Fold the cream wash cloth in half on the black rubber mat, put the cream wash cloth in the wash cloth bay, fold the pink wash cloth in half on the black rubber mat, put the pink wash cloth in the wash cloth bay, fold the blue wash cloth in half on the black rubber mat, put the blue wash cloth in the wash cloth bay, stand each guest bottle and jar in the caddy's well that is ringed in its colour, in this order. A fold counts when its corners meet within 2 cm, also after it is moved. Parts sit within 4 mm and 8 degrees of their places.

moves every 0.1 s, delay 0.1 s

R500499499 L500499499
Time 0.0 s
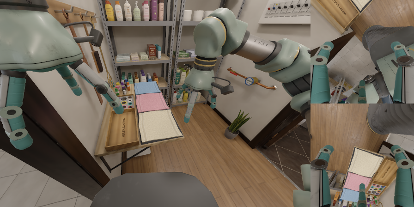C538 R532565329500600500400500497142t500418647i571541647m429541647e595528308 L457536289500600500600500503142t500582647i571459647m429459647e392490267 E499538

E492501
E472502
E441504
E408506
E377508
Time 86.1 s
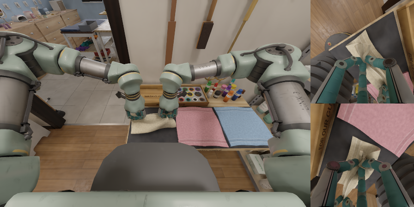C548 R517611329500600498500498400008t500483644i508503643m490504643e584535321 L479609325500600498500502600001t500515645i505497644m495499643e413527318 E500549

R502495483497500499500 L502489483497500500500
R502496483497500499500 L502491482497500500500
R502496482497500500500 L502494482497500500500
R503498481496500500500 L502496481497500500500
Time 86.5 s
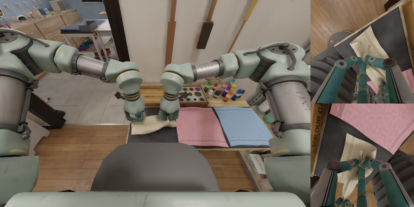C548 R517610324500600495500495400008t500483644i508503643m490504643e585535321 L480606320500600495500505600001t500515645i505497644m495499643e413526317 E500549

R503499480496500500500 L503498480496500500500
R503501479496500500500 L503500479496500500500
R503502479496500500500 L503501479496500500500
R503503479496500500500 L502502479496500500500
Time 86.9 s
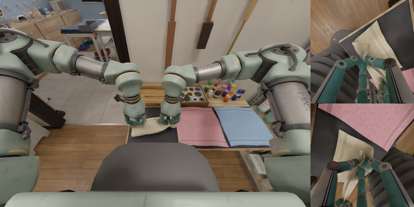C548 R518610318500600491500491400008t500483644i508503643m490504643e586536321 L481605314500600491500509600001t500515645i505497644m495499643e413527318 E500549

R503504479495500500500 L502502479496500500500
R503505480495500500500 L502503480495500500500
R502506482 L502504482
R502506484496500500500 L502505484496500500500
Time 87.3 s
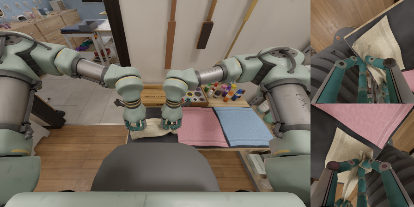C548 R519612312500599486500486401008t500483644i508503643m490504643e587539321 L481606307500599486500514599001t500515645i505496644m495499643e414529319 E500549

R502507486 L501506486497500500500m528515474
R502507488497500499500 L501508488497500500500
R501508490497500499500 L501509489497500500500
R501509491 L501510491
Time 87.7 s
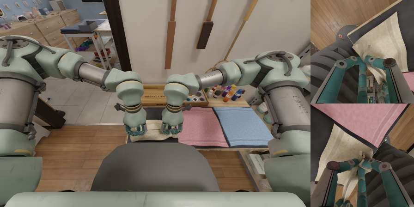C548 R519614308500599483500483401008t500483644i508503643m490504643e587541321 L482609303500599483500517599001t500515645i505496644m495499643e415532320 E500549

R501509492498500500500 L501510492498499500500
R501509493498500500500 L501510493498499500500
R501507494 L500509494
R501506495 L500507495498500500500
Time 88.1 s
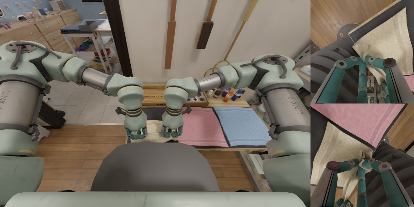C548 R520617305500598480500480402008t500483644i508503643m490504643e587544321 L482612301500598480499520598001t500515645i505496644m495499643e415535321 E500549

R500504496499500500500 L500505496i471517473
hold
hold
hold
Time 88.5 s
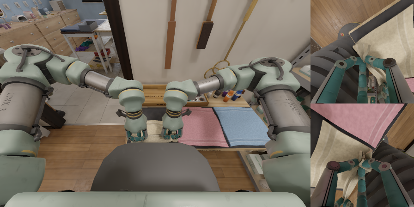C548 R519619304500598479500479402008t500483644i508503643m490504643e587545321 L482614300500598479500521598001t500515645i505496644m495499643e416536321 E500549

hold
R500498501 L500499501501500500500
R500497502501500500500 L500499503
R500497503 L500498506
R500497504502500500500 L500498508501500500500
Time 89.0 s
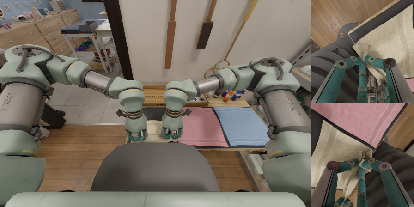C548 R519618305500598479500479402008t500483644i508503643m490504643e587545321 L482614301500598480500520598001t500515645i505496644m495499643e416536321 E500549

R499497505 L501498509502500500500
R499497506502500500500 L501499510e502496500
R499497507 L501499511e502496500
R499498507502500500500 L501499512502500500500
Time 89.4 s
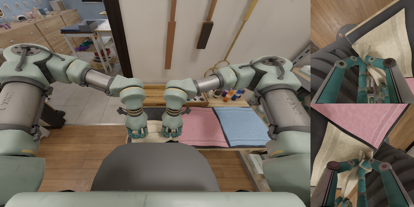C548 R519618307500598481500481402008t500483644i508503643m490504643e587544321 L482614304500598481500519598001t500515645i505496644m495499643e416535321 E500549

R499499508 L501499512
R499499508502500500500 L501499513502500500500
R499500508 L500500514
R499501509 L500501514
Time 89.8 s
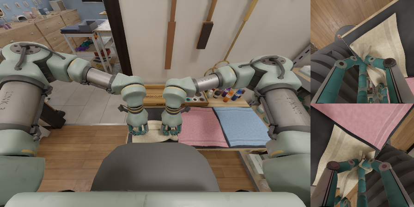C548 R519618310500599483500483401008t500483644i508503643m490504643e587543322 L483615309500598483500517598001t500515645i505496644m495499643e416534321 E500549

R500503509501500500500 L500503514501500500500
R500504509 L500505514
R500505508501500500500 L500507514502500500500
R500505508501500500500 L500508514
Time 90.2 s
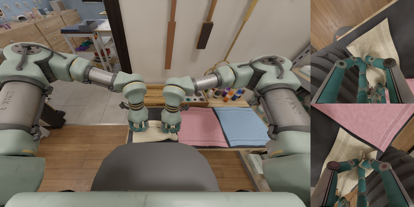C548 R519620313500599484500484401008t500483644i508503643m490504643e586544322 L483616313500599483500517599001t500515645i505496644m495499643e416535321 E500549

R499505507 L500508513
R499504507501500500500 L500508511
R499504506 L500508510501500500500
R500505506501500500500 L500508509
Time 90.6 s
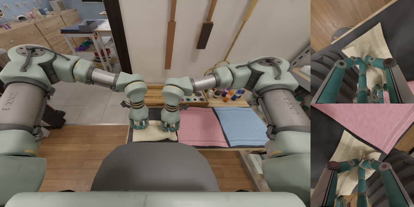C548 R519621316500599484500484401008t500483644i508503643m490504643e586545322 L483619318500599484500516599001t500515645i505496644m495499643e417537321 E500549

R500505505 L500508508
R500505505501500500500 L500508507501500500500
R500504504 L500507506
R500504503501500500500 L500507506501499500500
